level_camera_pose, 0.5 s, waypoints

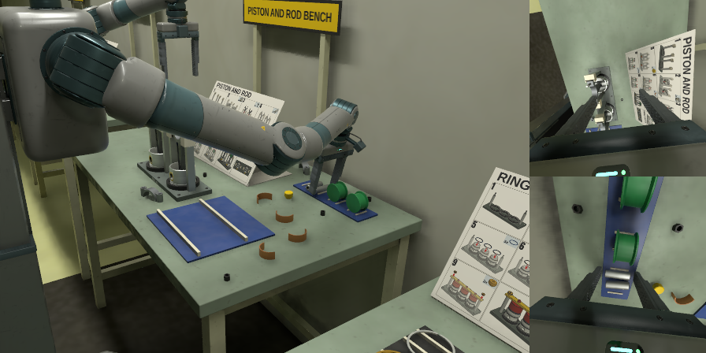R 191 578 1326, -14 97 21, -83 0 -56, 75. L -283 275 1577, 0 100 0, 83 0 56, 100. Base. Camera 604, 0 38 92, 100 -1 0
R548644581486597521417500444075 L429569644500600500583500556100 B500500500

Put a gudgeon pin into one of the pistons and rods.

R548645581487597521417500445035
